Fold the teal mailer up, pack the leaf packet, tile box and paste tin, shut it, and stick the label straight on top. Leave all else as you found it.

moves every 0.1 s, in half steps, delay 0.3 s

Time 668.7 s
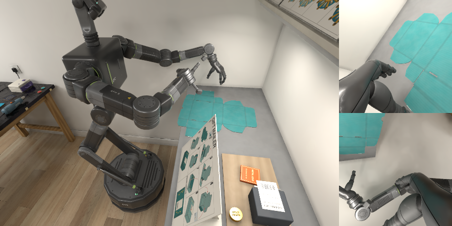C539 R527616489556488582437558551096t515488623i521606624m504606625r487607622l472604602e475600372 L574663536488599508419486557093t515507624i521400626m504399626r488398622l472399604e486623550

R534550430567558614500
R522560431562552606500
R512568433556548596500e461548482
R504570438551544585500e465540484
R495564446544540573500
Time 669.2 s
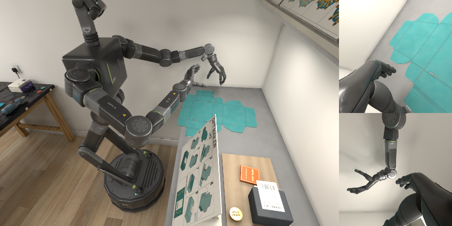C539 R539625472585532542475454585096t515488623i521606624m504606625r487607622l472604602e466617365 L574663536488599508419486557093t515507624i521400626m504399626r488398622l472399604e486623550

R491558455536534562500
R488548465527528550500
R490536475520520537500
R491522483513514523500
R495510490505508510500
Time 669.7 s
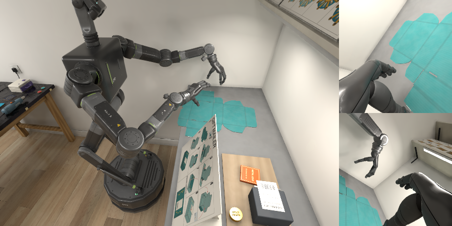C539 R539644459562569536544431558096t515488623i521606624m504606625r487607622l472604602e457627361 L574663536488599508419486557093t515507624i521400626m504399626r488398622l472399604e486623550

hold
R498498498500500500500
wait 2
R500512492499512510500t500502501i500498501m500497500r500497500l500498501e508494502 L494506500500498500500
R503526486497522522500t500504501m500499500r500495500l500497502e511498511 L492516502
R503534486496528528500t500519504i500491503m500495501e513502517 L490522503500496500500
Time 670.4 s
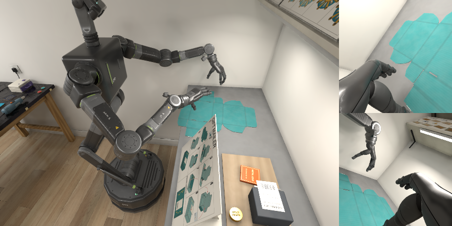C539 R537648456555575536558435548096t515488623i521606624m504606625r487607622l472604602e454630360 L574663536488599508419486557093t515507624i521400626m504399626r488398622l472399604e486623550

R503534486496528528500t500502501i500497501m500497500e515504521 L492520503
R503534484496530528500t500512502i500494502m500497500e517504523 L492520503500496500500
R505534482496530528500t500493498i500502499e518504525 L492520503500496500500
R505534484498530526500t500504501i500499500m500499500e518504527 L490520503500496500500
R505534484498530526500t500513501i500494501m500495500e518504529 L490520503500496498500
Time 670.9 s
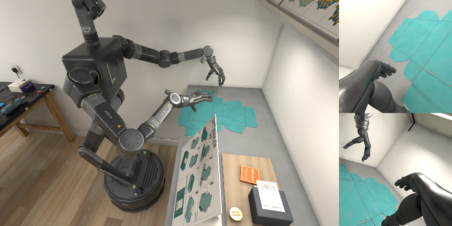C539 R538655453546585526576447538087t515499626i521599626m504602626r488602622l472601604e457630363 L573667537488599507418486555093t515507624i521400626m504399626r488398622l472399604e484626551

R505534482496528528500t500495499i500502500m500500499 L492518502500496498500
R507534482496528528500m500502500 L490520501502496500500
R507536482496528528500 L492520502
R505536484496530528500 L492520503500496500500
R505534482496530528500 L490520503
